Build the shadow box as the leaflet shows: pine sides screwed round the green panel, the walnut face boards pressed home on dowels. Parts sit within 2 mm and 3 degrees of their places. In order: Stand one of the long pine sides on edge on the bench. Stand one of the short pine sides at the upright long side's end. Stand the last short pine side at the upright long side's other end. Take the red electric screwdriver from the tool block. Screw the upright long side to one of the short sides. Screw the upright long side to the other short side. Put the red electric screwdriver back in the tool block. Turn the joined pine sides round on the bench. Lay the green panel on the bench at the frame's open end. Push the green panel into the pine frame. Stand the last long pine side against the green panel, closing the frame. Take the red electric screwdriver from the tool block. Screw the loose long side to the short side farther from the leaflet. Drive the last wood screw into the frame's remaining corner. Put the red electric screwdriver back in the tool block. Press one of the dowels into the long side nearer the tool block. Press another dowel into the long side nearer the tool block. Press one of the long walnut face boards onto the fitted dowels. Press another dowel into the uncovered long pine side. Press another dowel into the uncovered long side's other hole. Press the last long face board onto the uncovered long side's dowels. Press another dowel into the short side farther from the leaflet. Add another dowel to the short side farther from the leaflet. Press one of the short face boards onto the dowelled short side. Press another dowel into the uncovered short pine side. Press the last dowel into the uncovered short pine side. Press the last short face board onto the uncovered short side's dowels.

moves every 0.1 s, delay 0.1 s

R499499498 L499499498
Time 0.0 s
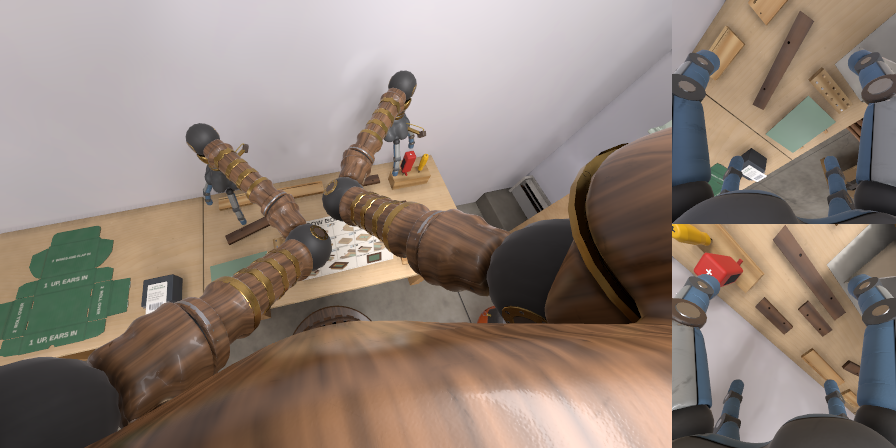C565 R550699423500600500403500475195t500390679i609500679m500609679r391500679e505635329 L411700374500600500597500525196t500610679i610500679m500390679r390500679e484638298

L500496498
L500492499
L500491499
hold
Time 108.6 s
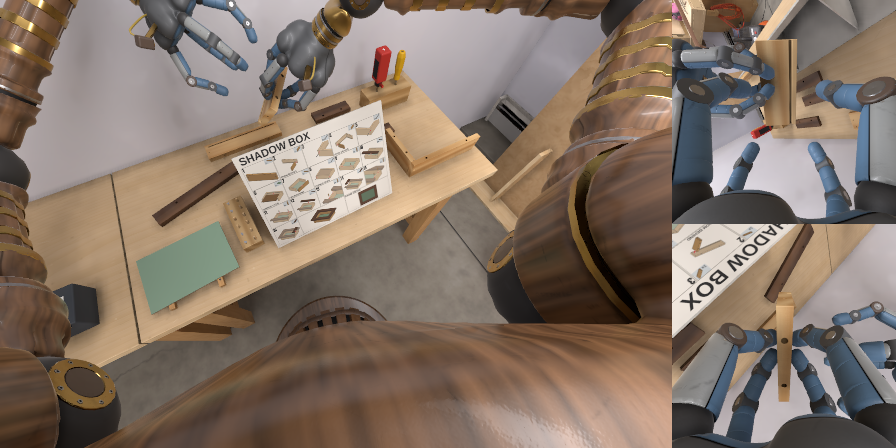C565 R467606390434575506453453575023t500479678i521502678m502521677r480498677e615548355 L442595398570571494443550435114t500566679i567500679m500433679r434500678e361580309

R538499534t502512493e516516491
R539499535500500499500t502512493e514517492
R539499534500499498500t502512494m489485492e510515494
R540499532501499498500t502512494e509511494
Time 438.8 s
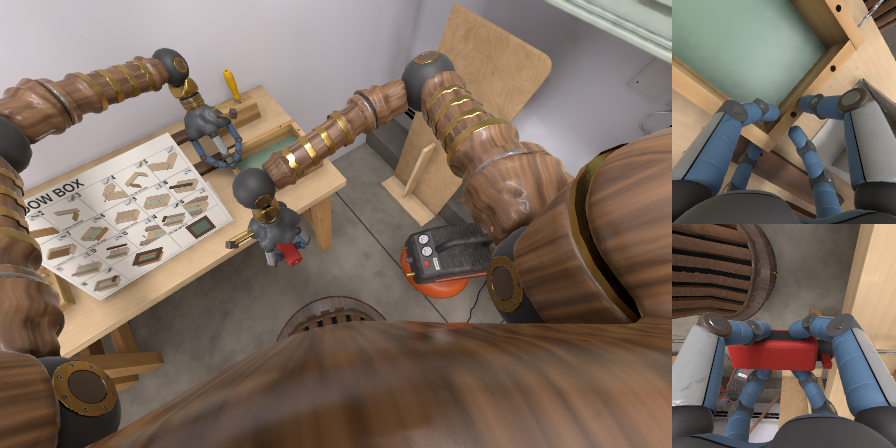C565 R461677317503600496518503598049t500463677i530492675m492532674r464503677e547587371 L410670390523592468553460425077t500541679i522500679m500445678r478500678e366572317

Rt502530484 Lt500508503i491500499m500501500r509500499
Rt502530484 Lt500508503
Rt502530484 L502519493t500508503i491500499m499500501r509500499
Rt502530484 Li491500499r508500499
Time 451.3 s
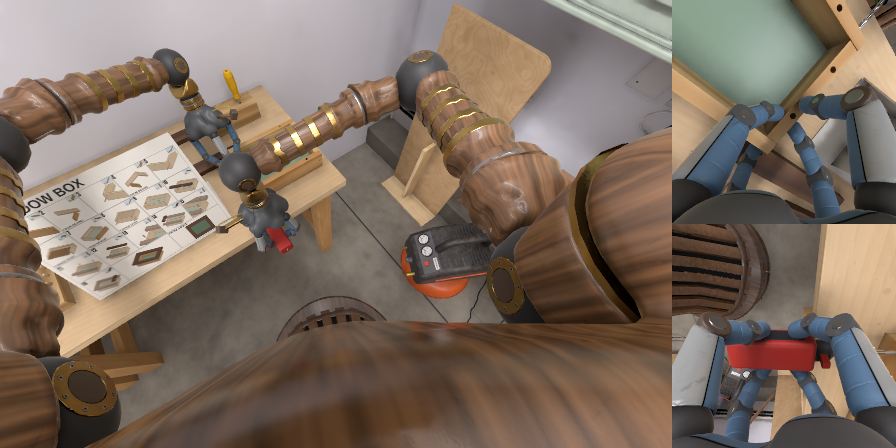C565 R454677327504600496518503598049t500462677i529491675m491531674r463503677e544587371 L410670390523592469553462424076t500539677i517503680m500444679r484503679e366572317

Lt500504502i492495497m500503499r506495499
Lt500506503i488492496m500504499r509493498
Lt500508504i488490496m500506499r509491498
R496498508 Lt500511506i486491494m500509499r512492496
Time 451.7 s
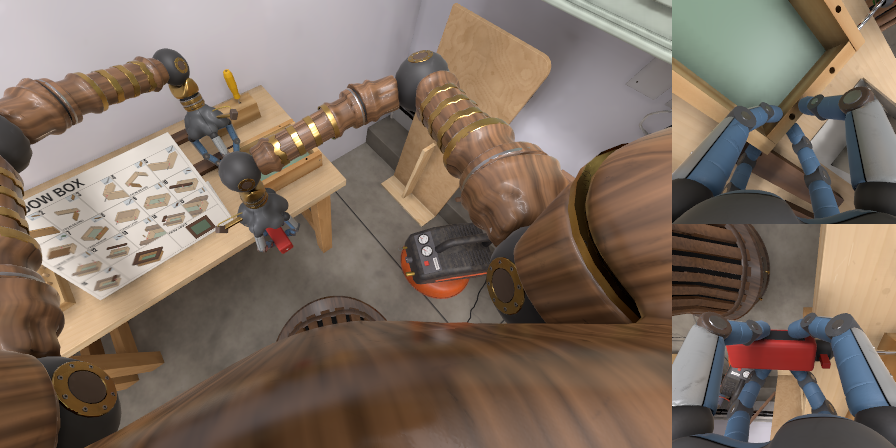C565 R454677328504600496518503598049t500462677i529491675m491531674r463503677e544587371 L410670390522592469553462424077t500539676i517498682m500443679r484498682e366572317

Lt500513507i482494490m500511499r515495493
Lt500515508i482497490m500513499r515499492
hold
hold
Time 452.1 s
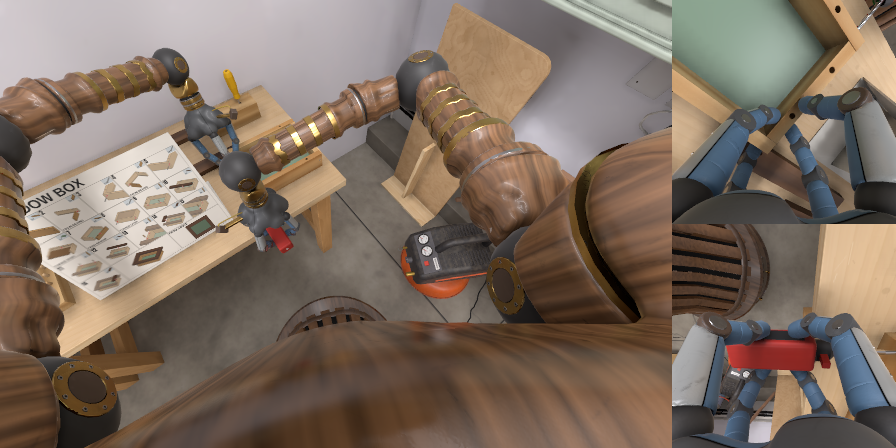C565 R454677328504600496518503598049t500462677i529491675m491531674r463503677e544587371 L410670390523592469553461424076t500539678i517497682m500444680r484497682e366572317

hold
hold
hold
hold
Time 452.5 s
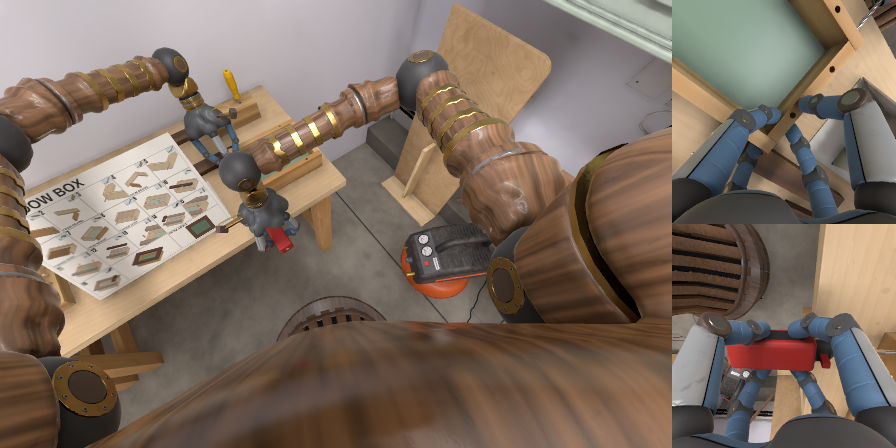C565 R454677328504600496518503598049t500462677i529491675m491531674r463503677e544587371 L410670390523592468552461424076t500540678i517497682m500445680r484498682e366572317

hold
hold
hold
hold
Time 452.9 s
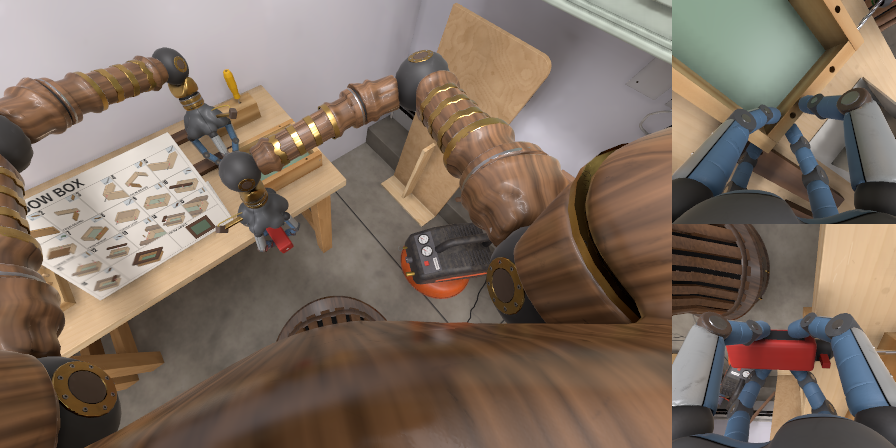C565 R454677328504600497518503598049t500462677i529491675m491531674r463503677e544587371 L410670390523592468552461424076t500540678i517497682m500445680r484497682e366572317

hold
R495497507
R495497508
hold
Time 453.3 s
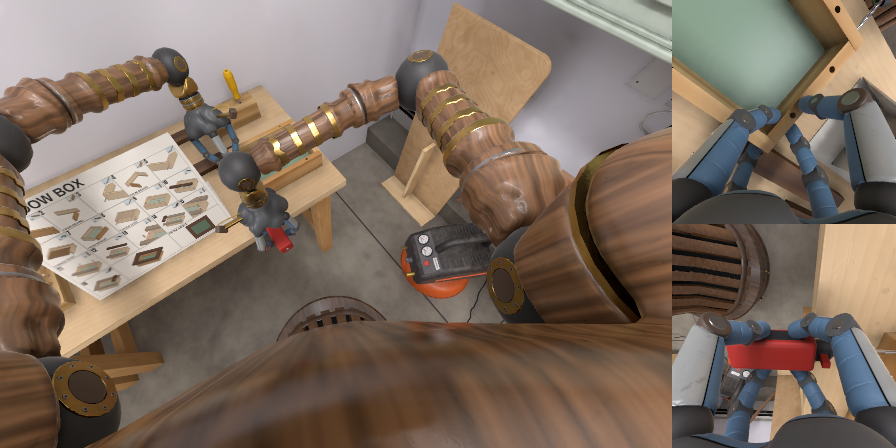C565 R454676328504600496518503598049t500462677i529491675m491531674r463503677e544587371 L410670390523592468552461424076t500540678i517497682m500445680r484497682e366572317

hold
R495498508
hold
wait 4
Lt500504500i507500501m500501498r491500501
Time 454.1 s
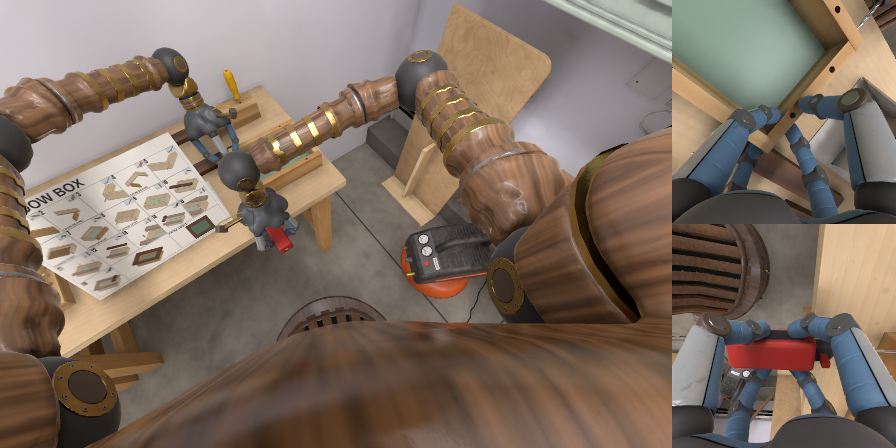C565 R453676328504600496518503598048t500462678i529491675m491530674r463503677e544587371 L410670390523592468552461424076t500539678i517497682m500445680r484497682e366572317

Li509500501
Lt500505500i509500501m500503497r491500501
Lt500507503m500505498r494500501
Lt500508506i499500500m500508499r499500500
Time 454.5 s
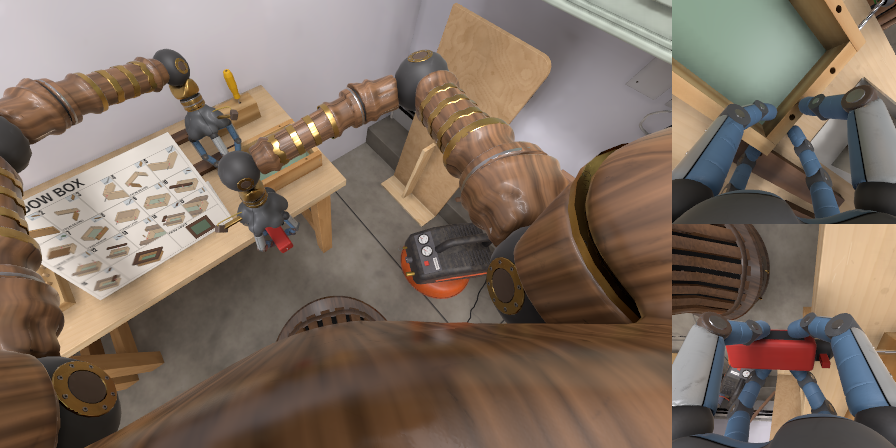C565 R453676328504600497518503598048t500462678i529491675m491530674r463503677e544587371 L410671390522593469553462424077t500539674i525497683m500443678r476497683e366572317

Lt500505508i497500500m500510501r501500500
Lt500500507m500510502r502500500
Lt500500506i498500500m500510502
Lt500504507m500512500
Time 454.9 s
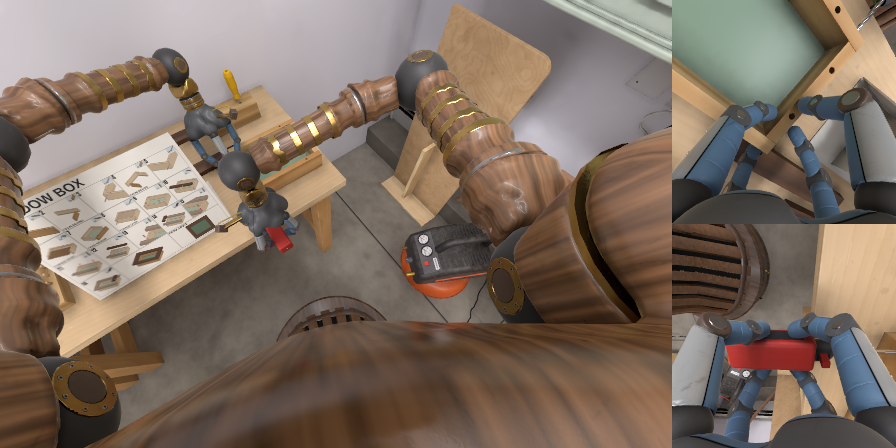C565 R453676328504600496518503598048t500462678i529491675m491530674r463503677e544587371 L410670390522592469553462424076t500538678i523497683m500443680r476497683e366572317

Lt500508506m500514498
Lt500512505m500514496
Lt500515502m499510497
Lt500517500m499507497
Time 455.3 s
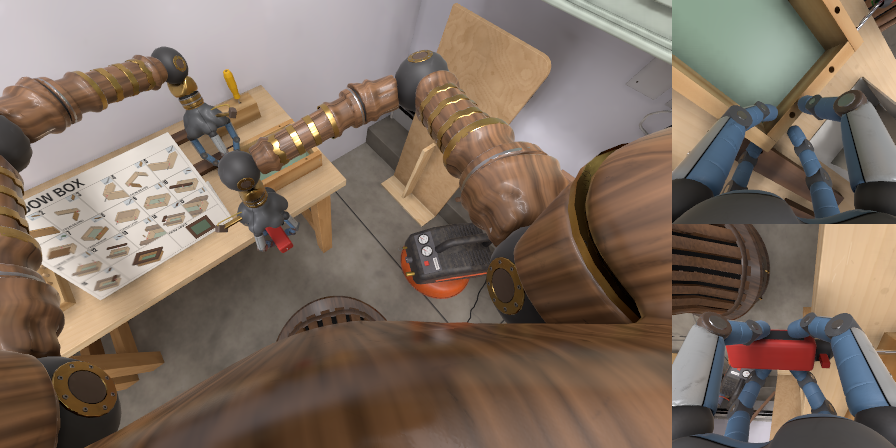C565 R453677328504600496518503598048t500462678i529491675m491530674r463503677e544587371 L409670391523592469553461424075t500539680i522497683m500445681r476497683e366572317

R497498505 Lt500517499m498504497
R499497503 Lt500516501m498502497
R501497500 L503516493t500508504m498501498
R503498497 L502514495t500501507m498501500
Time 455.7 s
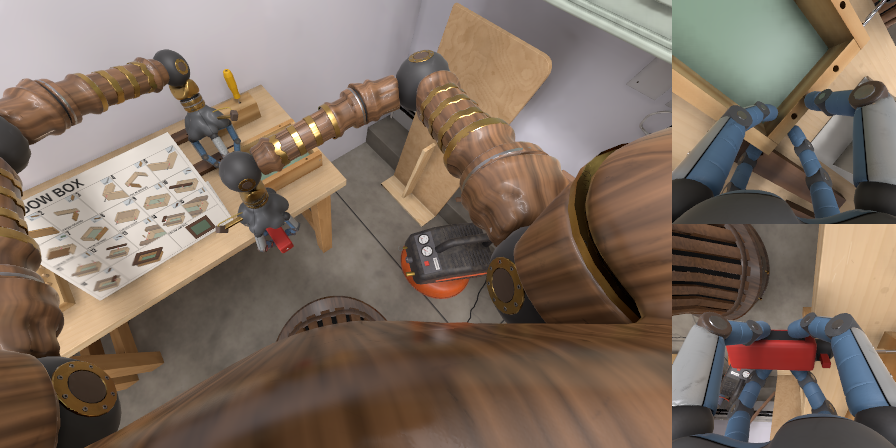C565 R454676327503600497518503598048t500463677i530491675m492531674r464504677e545587371 L410671390522593470553463424084t500549675i522497683m500446677r476497683e366572316

R504499493 L503510497t500501506m498501502
R506499491i462508474m507463476r544494472 L503506499m499501503e500497501
R508499489 L503501500m500502503e499492500
R509499488t500528484m505462474 L502493500t500501502m502501502
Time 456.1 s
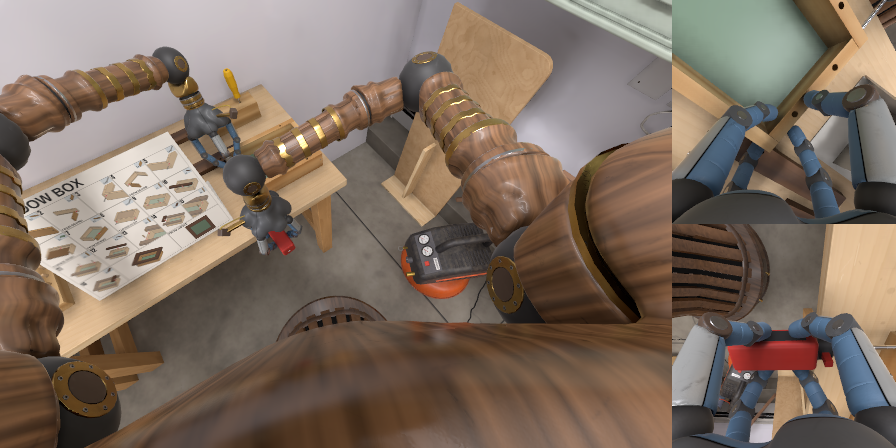C565 R456676324502600497519503598048t500464677i530492676m493532675r465506677e547587370 L410670390522593469553462424084t500549680i522497683m498446679r476497683e367571317

R509499488 L501484501t500500502m502500500
R509499488 L499475501t500500502m501499499
R508499490 L499470500i501501499m500499498r499501499
R505499492 L501471500i505502499m500499499r496502499e501485502
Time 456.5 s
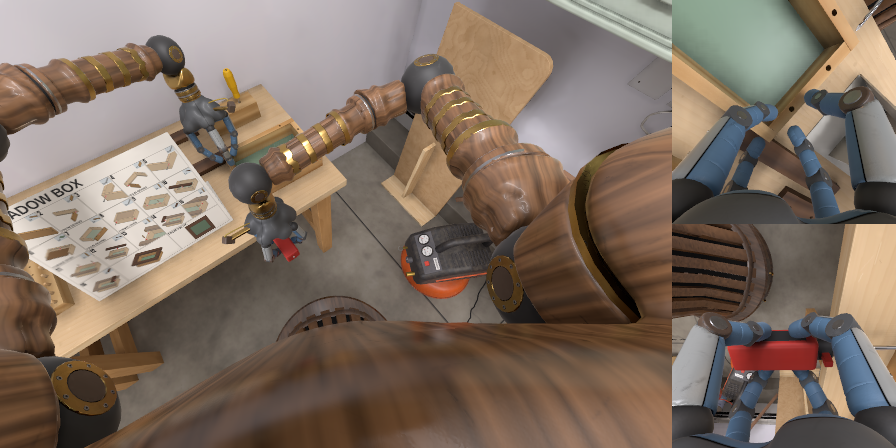C565 R460676319502600497518503598048t500464676i530492676m493532675r465506677e548589370 L410663391520594472554466423084t500549683i522497683m500446680r477497683e365566315

R503499496i462509473m504461474r543492472 L501482500i508502500r494502499
Li506502499r495501499
Li502501498r499501498
L501500499i499501498r501501498
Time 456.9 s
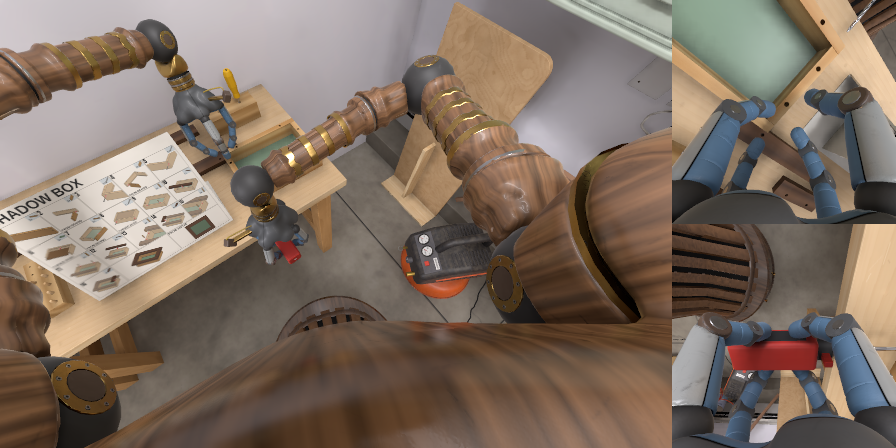C565 R460676318502600497518503598048t500464676i530492675m493532675r465506677e548589370 L410656391520594472554466423085t500550683i528499681m500445679r472499681e364561315

Li499501498
Lr500500499
R501500498t500528485i462510473m504461474r543491472
hold
hold
